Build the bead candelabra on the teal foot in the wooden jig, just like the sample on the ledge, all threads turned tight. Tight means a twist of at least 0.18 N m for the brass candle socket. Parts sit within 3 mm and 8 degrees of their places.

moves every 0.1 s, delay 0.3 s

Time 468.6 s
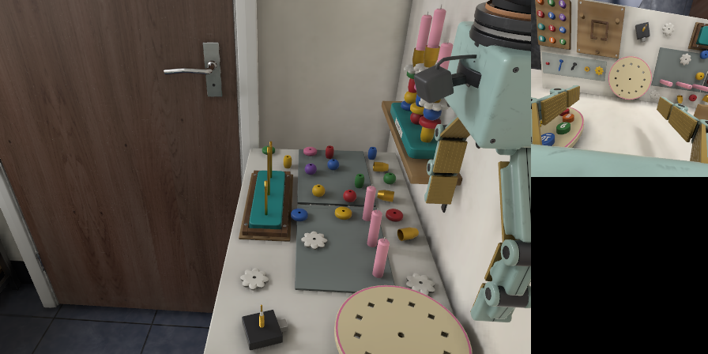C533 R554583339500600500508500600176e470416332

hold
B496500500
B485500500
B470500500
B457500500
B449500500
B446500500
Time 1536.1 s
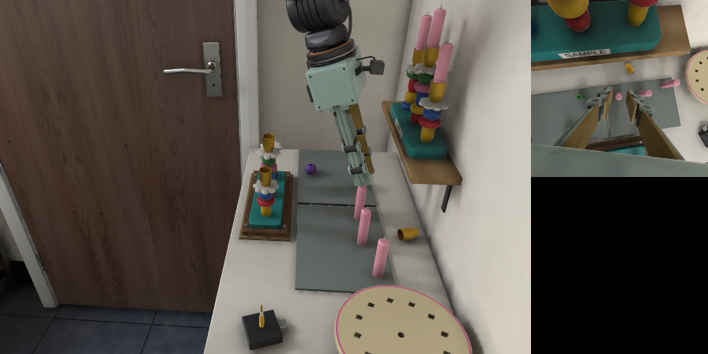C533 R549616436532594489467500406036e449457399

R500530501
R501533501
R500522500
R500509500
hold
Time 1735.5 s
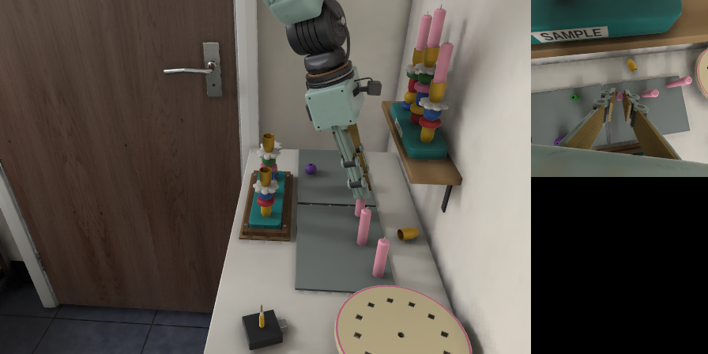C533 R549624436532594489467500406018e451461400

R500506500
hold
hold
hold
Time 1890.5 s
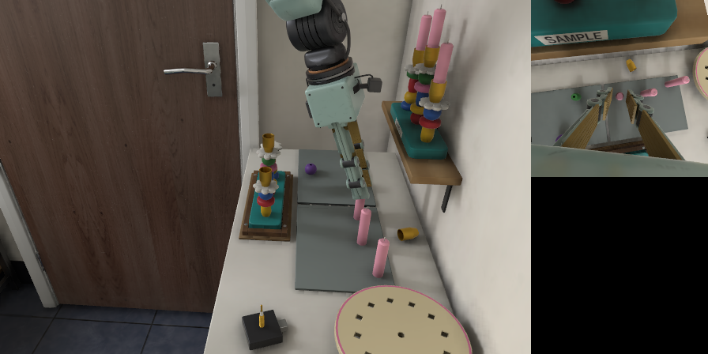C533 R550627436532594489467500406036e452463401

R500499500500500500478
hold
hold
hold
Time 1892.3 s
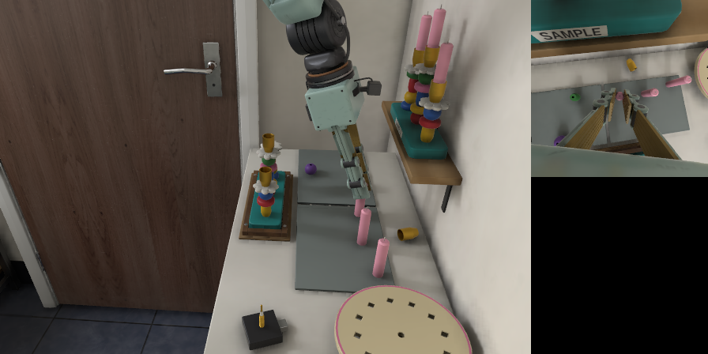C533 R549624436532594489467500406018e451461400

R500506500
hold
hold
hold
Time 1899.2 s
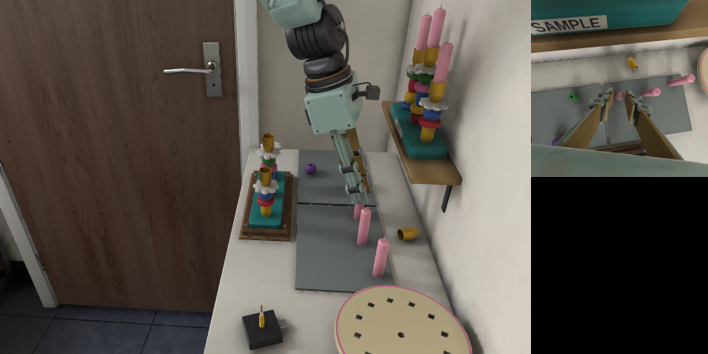C533 R549626436532594488467500406030e452462401

R501494500
hold
hold
R500500500
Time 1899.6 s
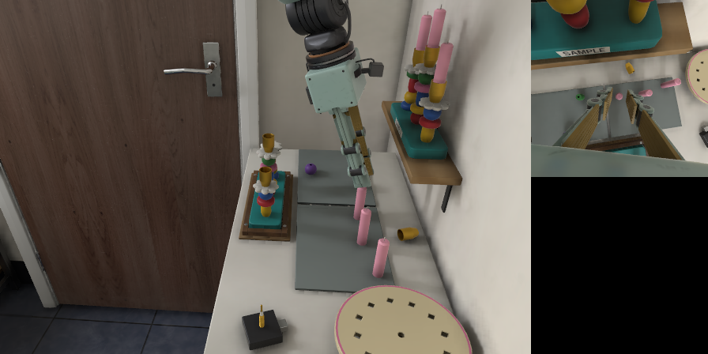C533 R549616436532594489467500406036e449457399

hold
hold
hold
R500516500
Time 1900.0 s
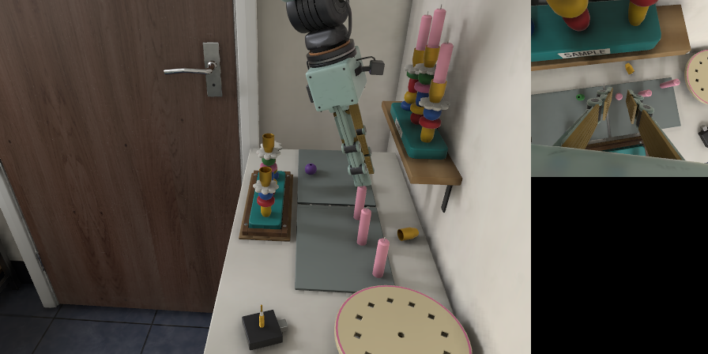C533 R549616436532594489467500406036e449456399

R500530500
R501533500
R500522499
R500510500
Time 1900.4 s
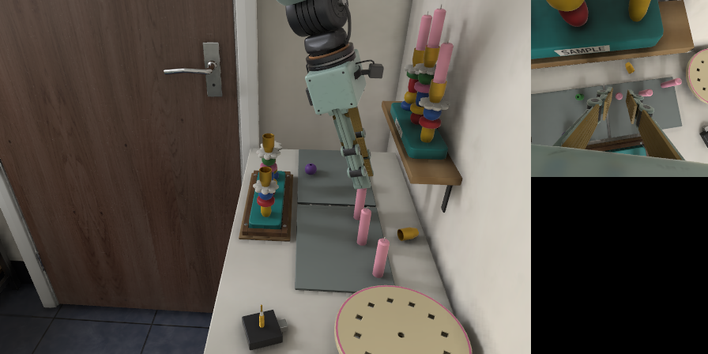C533 R549622436532594488467500406036e451460400

hold
hold
R499500500500500500478
R500501500
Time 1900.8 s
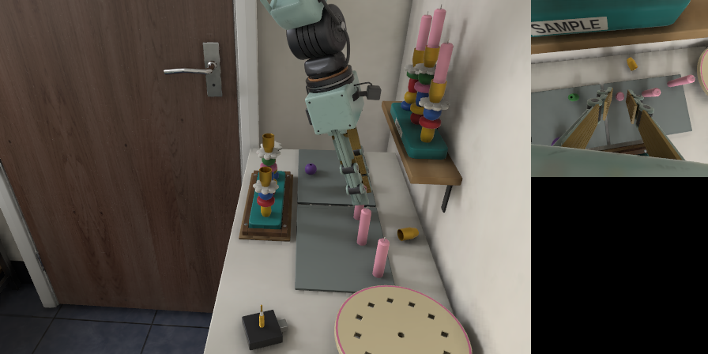C533 R550628436532594488467500406036e453464401

hold
hold
hold
hold
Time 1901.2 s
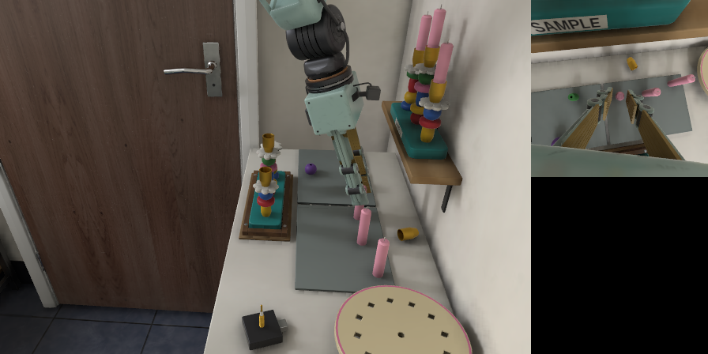C533 R550628436532594488467500406025e453464401

hold
R500500500500500500493
R500500500500500500504
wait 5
R500491500
R500484500
R499490500
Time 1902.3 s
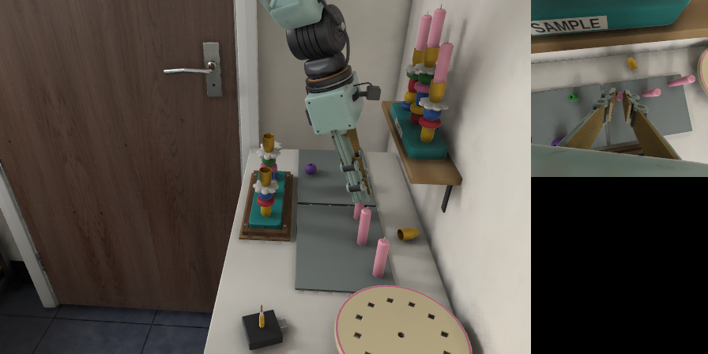C533 R550628436532594488467500406018e453464401

R501504500
R501512500
R500510500
R500506500
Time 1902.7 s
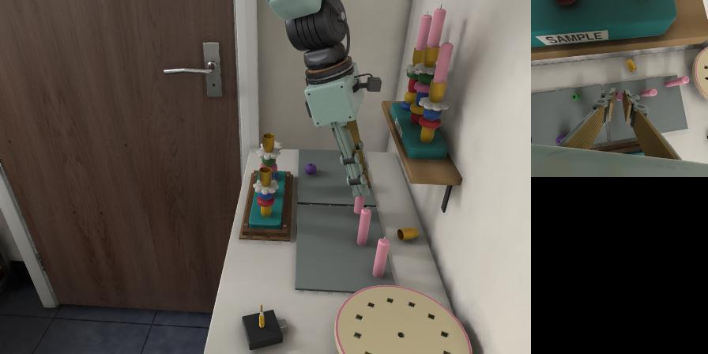C533 R550625436532594488467500406018e452462401

hold
hold
R500500500
hold
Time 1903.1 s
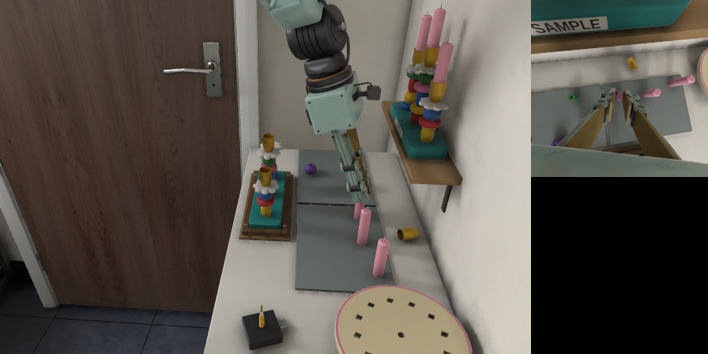C533 R550628436532594488467500406018e453464401

R500500500500500500511
hold
hold
hold
hold
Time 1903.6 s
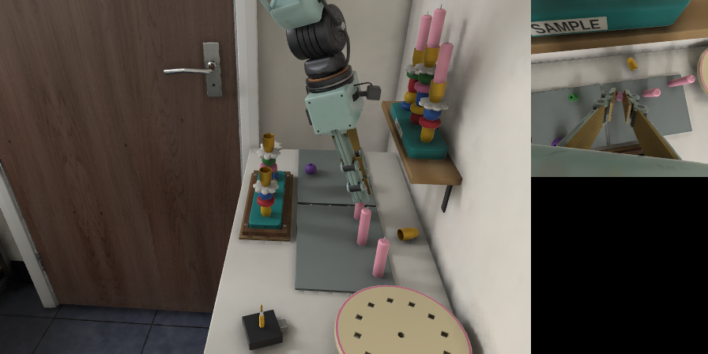C533 R550628436532594488467500406025e453464401

hold
hold
hold
hold
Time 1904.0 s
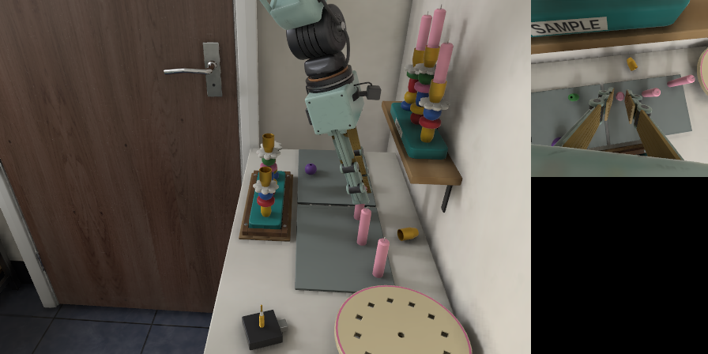C533 R550628436532594488467500406030e453464401

hold
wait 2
R500483500
R500468500500500500506
R499466500
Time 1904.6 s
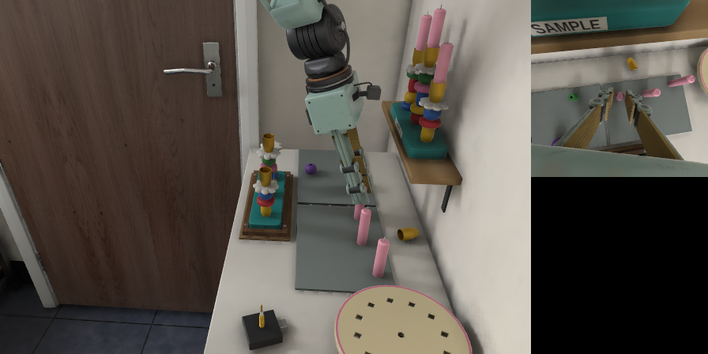C533 R550628436532594488467500406030e453464401

R499480500
R499493500
R500497500
hold
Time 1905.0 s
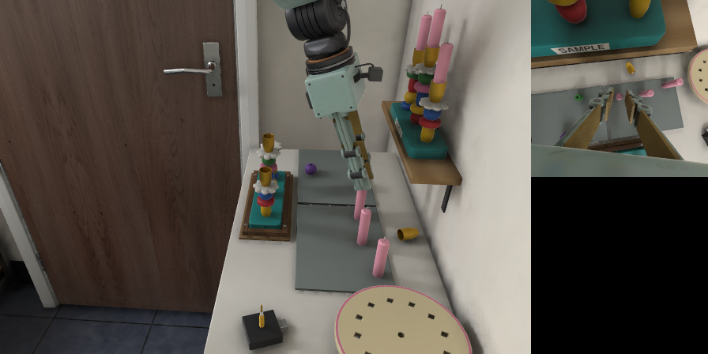C533 R549617436532594489467500406036e449457399

hold
hold
hold
R500516500
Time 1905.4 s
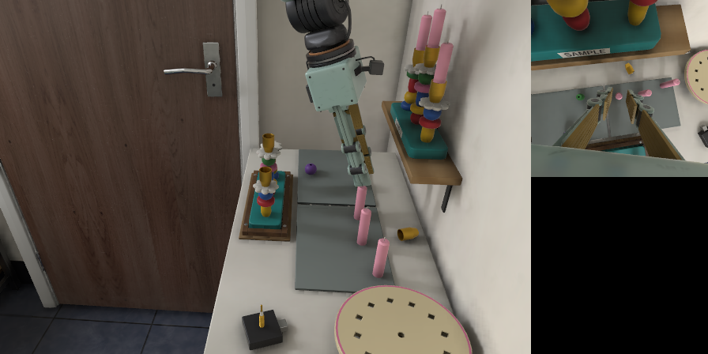C533 R549616436532594488467500406036e449457399

R501530500
R501533500
R500522500
R500510500
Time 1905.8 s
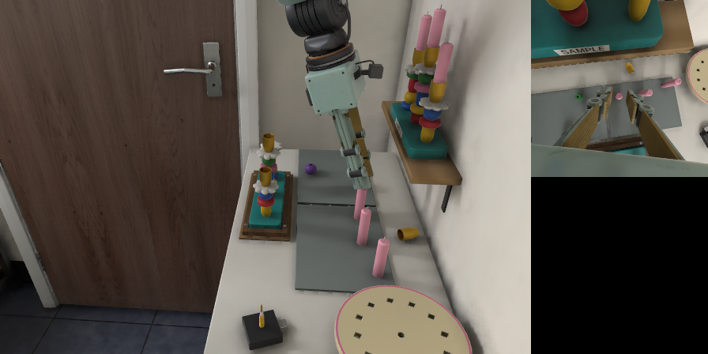C533 R550622436532594488467500406036e451460400

hold
hold
R499499500501500500478
hold
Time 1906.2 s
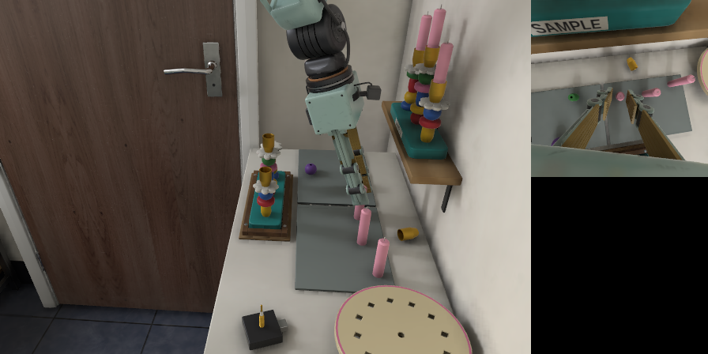C533 R550628436532594488467499406036e453464401

R500500500500500500500
R500500500
hold
hold
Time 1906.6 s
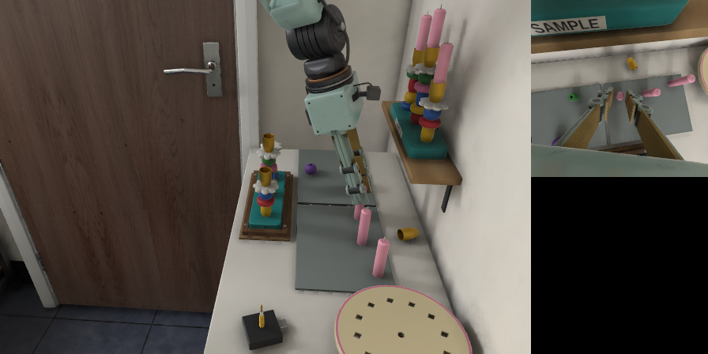C533 R550628436532594489467500406019e453464401

R500500500500500500493
R500500500500500500504
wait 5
R500491500
R500484500
R500490500
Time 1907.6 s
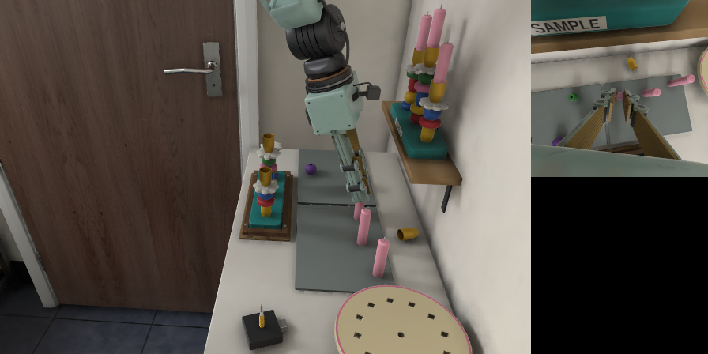C533 R549628436532594489467500406018e453464401

R501504500
R501512500
R500510500
R500506500
